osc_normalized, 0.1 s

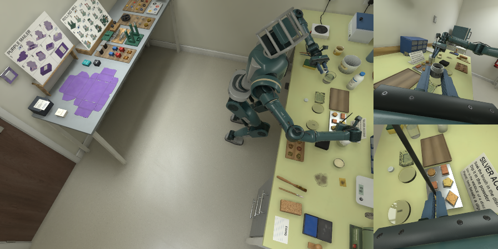R 556 -240 884, 1 71 -70, 100 0 1, 5. L 401 85 975, 43 -90 -6, -90 -43 0, 24. Base. Camera -57 -1132 2184, -22 42 -88, 94 32 -8

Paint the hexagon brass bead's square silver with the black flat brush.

[-0.030, 0.000, 0.006, 0.000, 0.000, 0.000, 0.99, 0.000, 0.000, 0.000, 0.000, 0.000, 0.000, 1.00, 0.000, 0.000, 0.000]
